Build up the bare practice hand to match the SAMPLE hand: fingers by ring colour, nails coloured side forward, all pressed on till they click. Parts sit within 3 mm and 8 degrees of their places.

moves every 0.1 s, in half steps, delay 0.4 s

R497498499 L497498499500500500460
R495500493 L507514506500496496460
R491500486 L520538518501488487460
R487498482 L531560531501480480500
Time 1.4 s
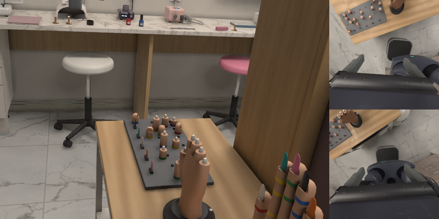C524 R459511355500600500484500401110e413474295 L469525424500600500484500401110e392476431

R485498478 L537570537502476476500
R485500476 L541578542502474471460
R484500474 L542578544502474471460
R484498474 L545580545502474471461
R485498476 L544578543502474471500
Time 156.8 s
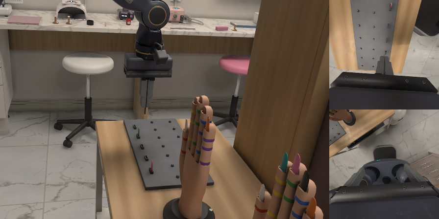C524 R452511343500600500484500401110e404473286 L498588462500600500404501473001e436486440

L527438419
L528440421
L527440419
L528442421
L529442419
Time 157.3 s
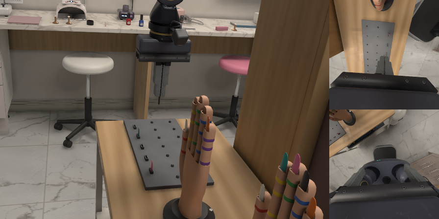C524 R452512343500600500484500401110e404473286 L507570439500600500404500473001e434482434

L527444419
L528446417
L530448414
L530452414
L527464419
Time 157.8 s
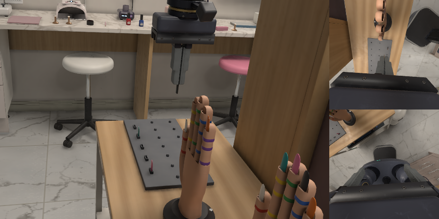C524 R452512343500600500484500401110e404473286 L516554417500600500404500473001e438482428

L524480433
L515502454500500500500
L506522476
L501518491
L499506498
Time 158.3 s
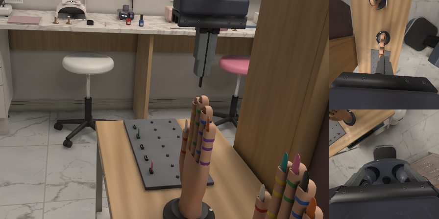C524 R452512343500600500484500401110e404473286 L523545398500600500404500473001e448484419

hold
hold
L496508500500498500500
L494520500
L494522500
L498516501
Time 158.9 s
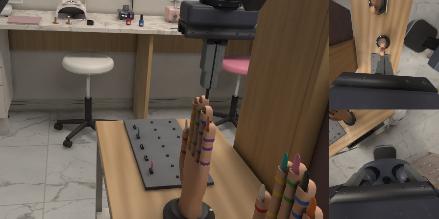C524 R452511343500600500484500401110e404473286 L525548394500600500404500473001e450485418

L500512500
L503510501
L500508500
L498506501
L498506501
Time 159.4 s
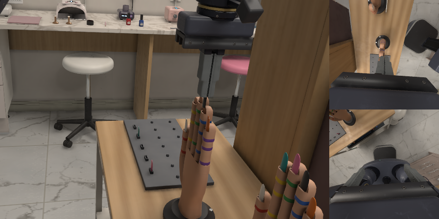C524 R452511343500600500484500401110e404473286 L524553394500600500404500472001e450486418

L497504499
L497502499
hold
hold
hold
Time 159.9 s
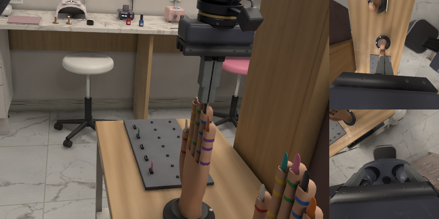C524 R452511343500600500484500401110e404473286 L525556395500600500404500472001e451486418

hold
L497506499499498498500
L497514499
L498518501
L498524501
L498524501
L498522501
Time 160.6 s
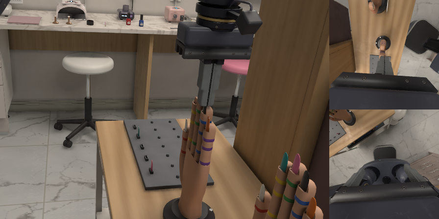C524 R452511343500600500484500401110e404473286 L524556394501600500404501472001e450486419

L498514501
L498504501
L498500501
L498496501
hold
hold
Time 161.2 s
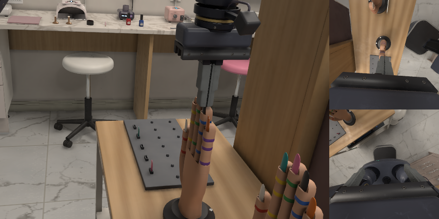C524 R452512343500600500484500401110e404473286 L524556394501600500404501472001e450486419

L498496501500500500510
hold
hold
hold
L497496499
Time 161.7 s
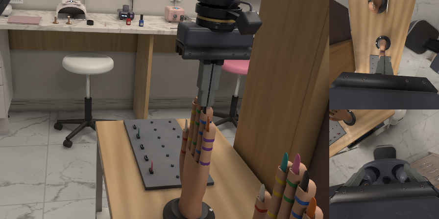C524 R452511343500600500484500401110e404473286 L524556394500600500404500472001e451486419

hold
L497494499500500500504
L496474501
L492456507
L480468531
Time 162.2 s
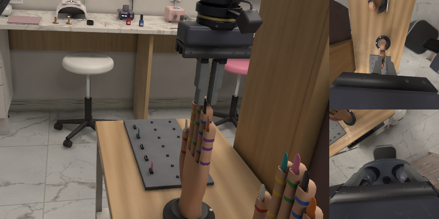C524 R452511343500600500484500401110e404473286 L524556395500600500404500472011e450486419

L467496555
L461522568
L458542571500502500500
L460556571
L461566566
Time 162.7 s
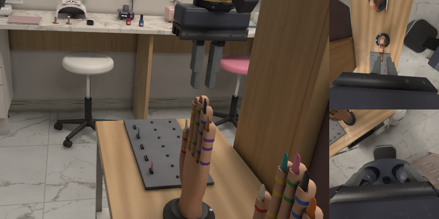C524 R452511343500600500484500401110e404473286 L521550401500600500404500472015e445483422

L464572558
L468578552
L475582546
L476588539500502500500
L480592531
